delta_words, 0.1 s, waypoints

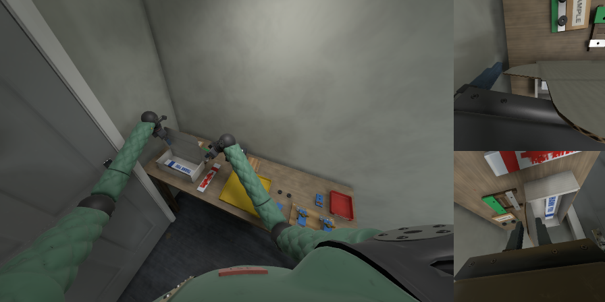R -114 695 629, -56 78 28, -45 0 -90, 26. L -426 697 771, 3 96 26, 76 15 -63, 106. Base. Head -13 46. Camera 865, 0 73 69, 100 0 0

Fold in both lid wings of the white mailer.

R right 0 tipaway 0 close 26 L right 0 B500500501 E502499
